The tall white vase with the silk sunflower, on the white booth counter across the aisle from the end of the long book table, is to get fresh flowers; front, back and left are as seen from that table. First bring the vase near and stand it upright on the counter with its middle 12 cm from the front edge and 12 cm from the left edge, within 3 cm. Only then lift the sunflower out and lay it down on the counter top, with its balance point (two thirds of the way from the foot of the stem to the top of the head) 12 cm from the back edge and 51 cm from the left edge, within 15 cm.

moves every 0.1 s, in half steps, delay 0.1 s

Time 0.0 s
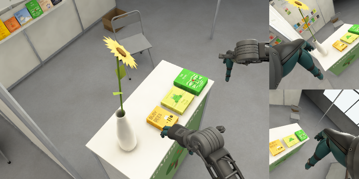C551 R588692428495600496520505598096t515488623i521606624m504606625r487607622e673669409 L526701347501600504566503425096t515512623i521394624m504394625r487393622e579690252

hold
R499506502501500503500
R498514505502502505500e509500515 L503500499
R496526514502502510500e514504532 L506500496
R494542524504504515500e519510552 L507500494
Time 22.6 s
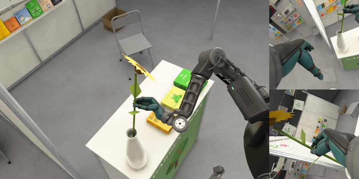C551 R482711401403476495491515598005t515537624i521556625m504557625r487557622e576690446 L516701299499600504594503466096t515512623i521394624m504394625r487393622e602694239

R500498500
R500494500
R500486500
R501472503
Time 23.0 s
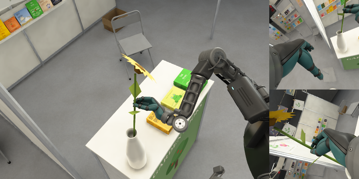C551 R482711401403476495491515598005t516537624i522556625m504557625r488557622e576690446 L516701299499600504594503466096t515512623i521394624m504394625r487393622e602694239

R503456503
R505436504
R505420504e531472505
R507404505
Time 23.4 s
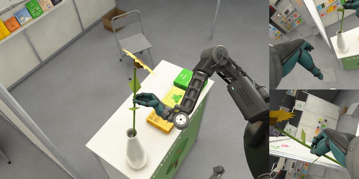C551 R483704401403476495491515598004t516537624i522556625m504557625r488556622e579688447 L516701299499600504594503466096t515512623i521394624m504394625r487393622e602694239

R507396505
R506392507
R506388507
R509386509
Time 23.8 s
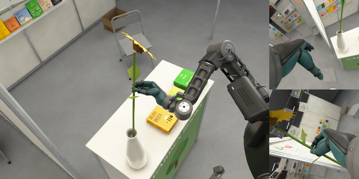C551 R484681402403476495491516598004t516537624i522556625m504557625r488556622e586682448 L516701299499600504594503466096t515512623i521394624m504394625r487393622e602694238

R509388509e530478491
R511388509
R511390509t501522491m500495498
R512390512
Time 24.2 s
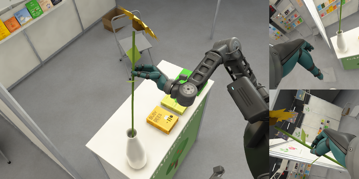C551 R485658404403476495492516598004t516537624i522556625m505556625r488556622e592678447 L516701299499600504594503466096t515512623i521394624m504394625r487393622e602694239

R512390512
R512388512
R510390511
R509394510
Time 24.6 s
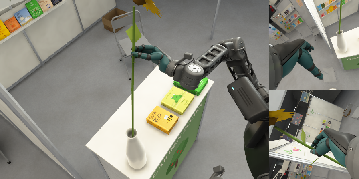C551 R488634407403476495492516598005t516537624i522556625m504557625r488556622e595675443 L516701299499600504594503466096t515512623i521394624m504394625r487393622e602694239

R508400508
R507414505
R505432504
R504452502
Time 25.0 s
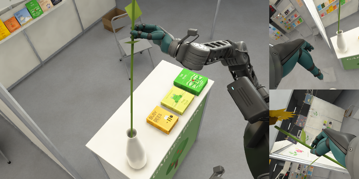C551 R489614409403476496492516598005t516537624i522556625m504557625r488556622e594673433 L516701299499600504594503466096t515512623i521394624m504394625r487393622e602694239

R502470501
R500486500
hold
hold
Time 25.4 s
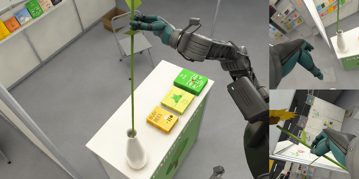C551 R490607409403476496492516598004t516537624i522557625m504556625r488555622e593674426 L516701299499600504594503466096t515512623i521394624m504394625r487393622e602694239

hold
R498502505503500499500
R496504514505498498500
R493510525510498493500
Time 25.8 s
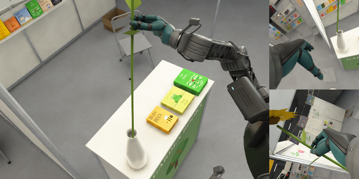C551 R489606409403476495492515599004t516537624i522557625m504556625r488555622e593674427 L516701299499600504594503466096t515512623i521394624m504394625r487393622e602694239

R491514535514498489500
R487524544518496484500
R485534554521496483500
R485546559524494480500
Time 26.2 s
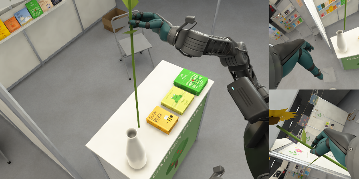C551 R488609415402482492491508599004t516537624i522557625m504556625r488555622e594674435 L516701299499600504594503466096t515512623i521394624m504394625r487393622e602694239

R485558559528494477500e521510577
R486570557528494475500e523514576
R486582551528494475500e522518573
R486590546528494477500
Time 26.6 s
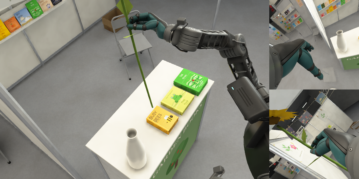C551 R484622428401501487486490599004t516537624i522557625m504556625r488555622e598676451 L516701299499600504594503466096t515512623i521394624m504394625r487393622e602694239

R486596542528494477500
R487598540526494476500
R487598540528496475500
R487598540528496475500
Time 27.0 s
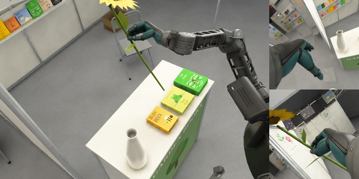C551 R482643437403520484479473594004t516537624i522557625m504556625r488555622e602681465 L516701299499600504594503466096t515512623i521394624m504394625r487393622e602694239

R487598540528494477500e503540554
R487598540526494476500
R486598542528494477500
R487598540528494477500
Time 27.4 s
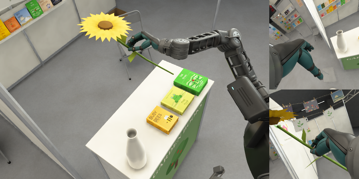C551 R479664445409539487470460586004t516537624i522557625m504556625r488555622e603689476 L516701300499600504594503466096t515512623i521394624m504394625r487393622e602694238

R487600540528494477500
R486598537527496475500t500522491i498486495r500496498
R485600539527496475500
R485598539528494477500e495538526
